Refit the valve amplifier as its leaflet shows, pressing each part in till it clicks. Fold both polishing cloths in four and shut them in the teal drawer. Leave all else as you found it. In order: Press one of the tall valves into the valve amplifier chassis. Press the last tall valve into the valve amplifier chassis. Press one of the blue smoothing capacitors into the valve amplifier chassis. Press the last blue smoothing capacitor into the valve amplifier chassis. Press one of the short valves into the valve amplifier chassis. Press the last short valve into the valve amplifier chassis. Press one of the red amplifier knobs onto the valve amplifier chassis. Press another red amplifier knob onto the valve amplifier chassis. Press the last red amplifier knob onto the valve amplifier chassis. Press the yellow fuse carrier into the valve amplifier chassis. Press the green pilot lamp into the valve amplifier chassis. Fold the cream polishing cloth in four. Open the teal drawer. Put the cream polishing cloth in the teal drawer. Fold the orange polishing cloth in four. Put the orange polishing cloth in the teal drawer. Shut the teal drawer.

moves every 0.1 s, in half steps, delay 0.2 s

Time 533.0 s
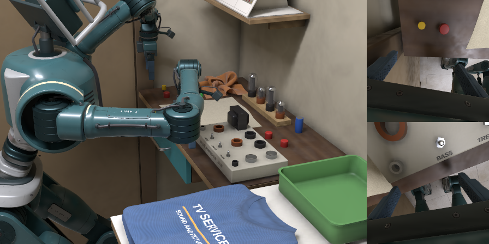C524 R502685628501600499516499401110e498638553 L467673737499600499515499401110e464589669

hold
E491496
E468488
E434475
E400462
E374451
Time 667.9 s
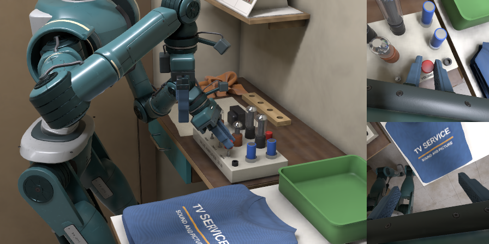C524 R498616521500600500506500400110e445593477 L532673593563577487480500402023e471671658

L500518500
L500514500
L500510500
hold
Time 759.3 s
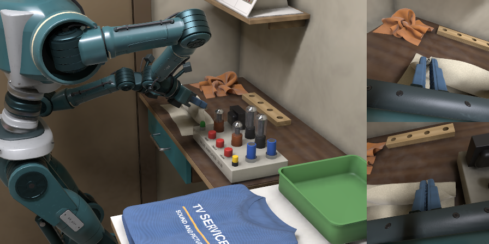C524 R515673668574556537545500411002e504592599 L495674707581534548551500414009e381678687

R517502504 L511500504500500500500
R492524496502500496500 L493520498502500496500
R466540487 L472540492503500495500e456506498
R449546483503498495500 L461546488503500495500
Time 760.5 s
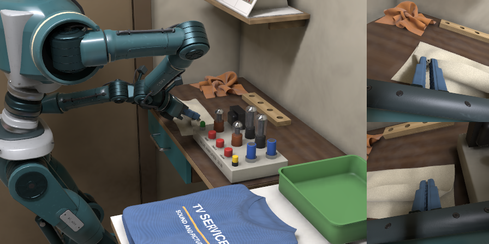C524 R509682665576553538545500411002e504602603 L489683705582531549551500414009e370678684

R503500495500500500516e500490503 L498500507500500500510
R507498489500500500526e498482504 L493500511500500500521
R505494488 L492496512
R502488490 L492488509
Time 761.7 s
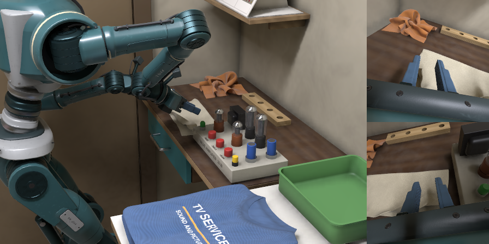C524 R508674662576553538545500411028e504594601 L486675707582531549551500414030e369677687

hold
hold
hold
hold
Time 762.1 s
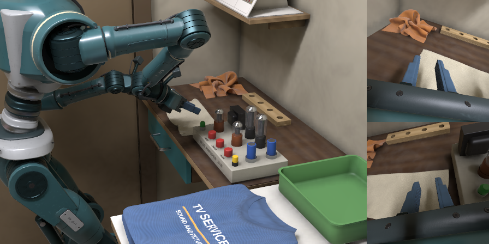C524 R508674662576553538545500411028e504594601 L486675707582531549551500414030e369677687

R497496490497500505500 L504502505497500505500
R493490477495498512500 L506504508495502512503
R491484461491496518500 L509506511490504519500
R486484449488496523500e507462431 L510508512488504523500e538500536
R486482443487498524500e509478409 L512508514486504527500
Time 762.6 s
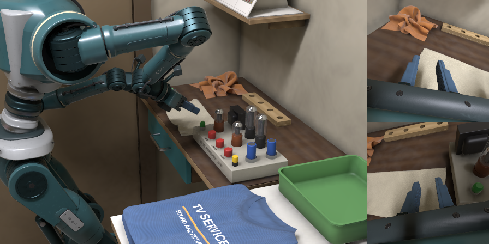C524 R507673659572558537546500411028e504591598 L487676708580537547550500414033e371678688

R488484439487498524500e508496391 L512508514486504527500
R493492436488496523500e501510387 L510508515486504527500
R496500430488496523500e493518383 L510510515486506527503
R498506426487498522500e486526384 L510510515483506527500
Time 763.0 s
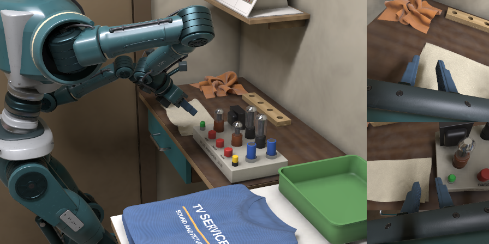C524 R505670646560573532548500412028e506587580 L490677711573556540548501412033e380677695

R499510425488498520500e477526386 L510510512483504527503
R500512422488498520500e467530389 L510514512486504527500
R501510421488498520500e458528394 L509522511489506527500
R501512421487498522500e453528407 L509528511488508526500
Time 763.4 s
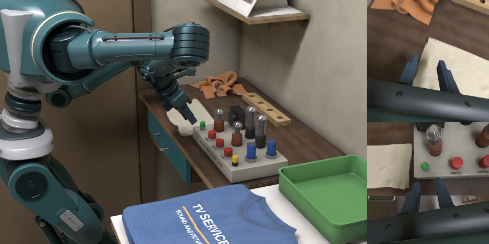C524 R504671631547584527549500413028e503591555 L492680714561573530544500410037e390675699

R502510425487498519500e452522418 L509530511488508526503
R501508439490498516500 L508526509491506521500
R500506456493498511500 L505518506494504515500
R501504476 L501510504496502508500
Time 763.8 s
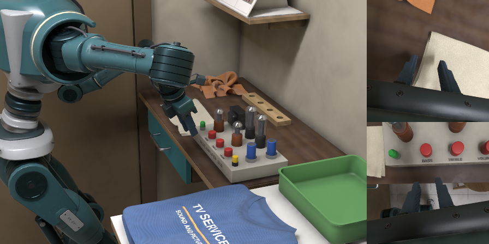C524 R504674614533592519551500414028e493597535 L494686716548586520539500408040e399672703

R501502492497500503500 L500504500
R502500499498500501500
hold
hold
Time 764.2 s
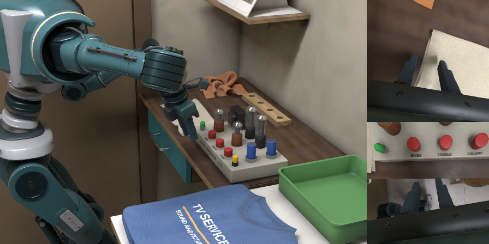C524 R504674610529594518551500414028e489597529 L494687716543588518537500407040e403671704

L502504499497500500500
L503508497496500498500
L506514495496500498500
L506518495493500498500
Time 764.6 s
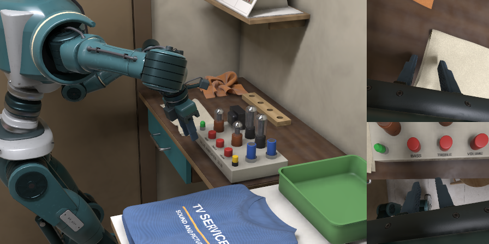C524 R504674610529594518551500414028e489597529 L495688716544588517537499407040e403671704

L505520496
L502516499
hold
hold
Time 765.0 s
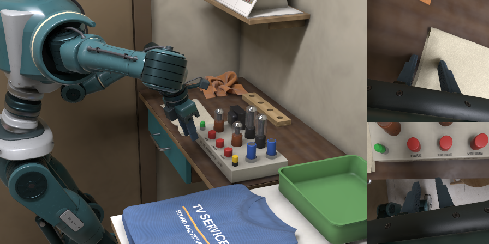C524 R504674610529594518551500414028e489597529 L495691715545588514537495407040e402672703

hold
L500506497501500502495
L500506494501500502490
R500500500 L502508493
L500508497500500500494
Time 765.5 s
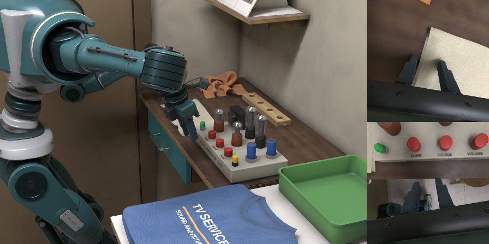C524 R504674610529594518551500414028e489597529 L496691715545588514537496407035e402672702

L500508494
L500508497500500503495
L500508494
L502508496500500503495
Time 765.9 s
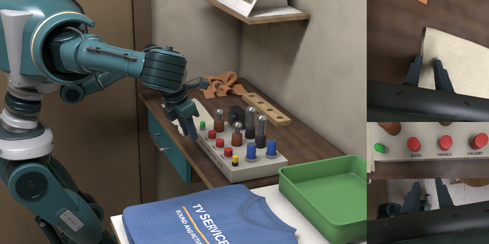C524 R504674610529594518551500414028e489597529 L496691714546588514537495407025e402672702

L500508494
L502508496501500502495
L502508493
L500508494501500502497
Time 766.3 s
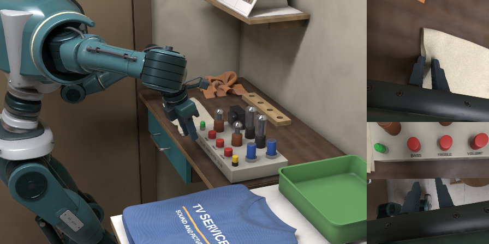C524 R504674610529594518551500414028e489597529 L497691712545588513537495407011e402672701

L500508494
L500508494
hold
L500508497
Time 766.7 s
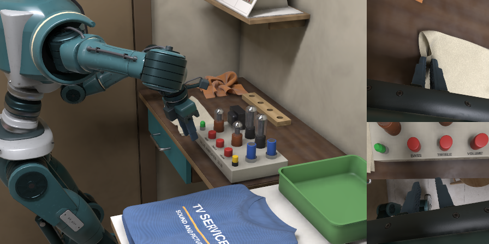C524 R504674610529594518551500414028e489597529 L497691712546588514537496407009e403672701

L500508497498500501495
L500508497498500501495
hold
hold
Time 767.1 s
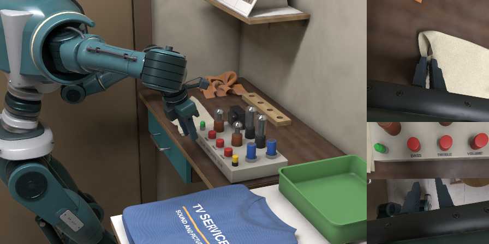C524 R504674610529594518551500414028e489597529 L497691711546588514537496407008e403672700

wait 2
L500496494500500503500
L502482487503500503500
L509464479505500503500
L511452473508500504500
L513450466510500502500
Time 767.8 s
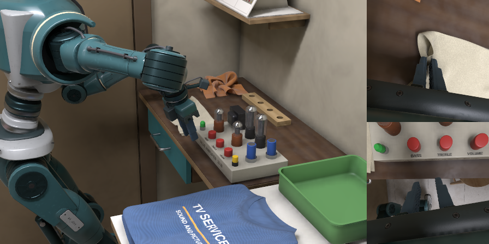C524 R504674610529594517551500414028e489597529 L497690710545588515537497407007e404672700

L512454461511500504500
L512456458511500504500
L514458457511500504500
L515464453512500505500
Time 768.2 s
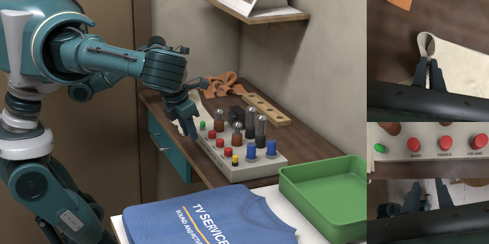C524 R504674610529594517551500414028e489597529 L500680703542588521537504407007e411669698

L514470454512500505500
L510482471
L504494489503500500500
hold
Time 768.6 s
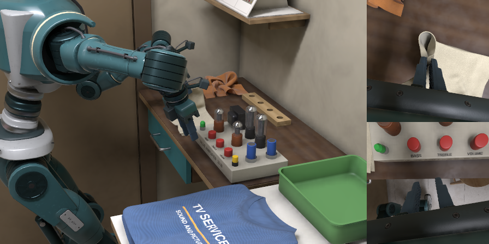C524 R504674610529594517551500414028e489597529 L502673695540588527537512408007e420665693

hold
hold
L505496481504500502500
L512496461511500504500
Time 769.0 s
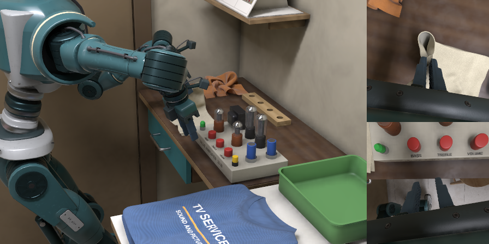C524 R504674610529594518551500414028e489597529 L503671692539587529537514408007e421665693

L517506449514500504500
L517520449514500504500
L514530452514500504500
L515534453514500504500
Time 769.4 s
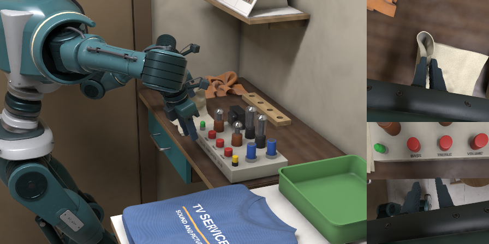C524 R504674610529594518551500414028e489597529 L505672684537586536537522410007e424663689

L512540456511500504500
L512542458508500504500
L509536467507500502500
L508524478506502500500
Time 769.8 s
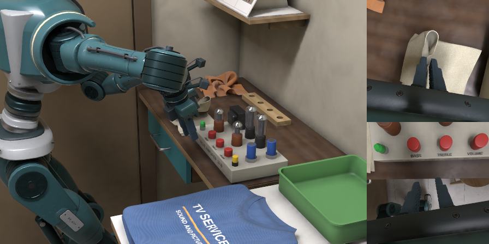C524 R504674610529594517551500414028e489597529 L508680675535583544536531412007e426662682

L504514489
hold
hold
hold
